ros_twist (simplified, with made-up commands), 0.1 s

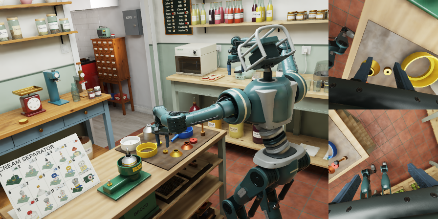R 476 -203 397, 0 0 -100, 0 -100 0, 110. L 355 477 114, 0 0 -100, 84 54 0, 50. Base. Camera -955 1119 870, 83 -43 -35, -49 -87 -10

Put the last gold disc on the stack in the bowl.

right_twist: {linear: {x: 0.000, y: 0.000, z: 0.000}, angular: {x: 0.00, y: 0.00, z: 0.00}}
right_gripper: {position: 0.110}
left_twist: {linear: {x: 0.032, y: -0.192, z: -0.091}, angular: {x: 0.00, y: 0.00, z: 0.00}}
left_gripper: {position: 0.050}
cmd_vel: {linear: {x: 0.000, y: 0.000}, angular: {z: 0.00}}
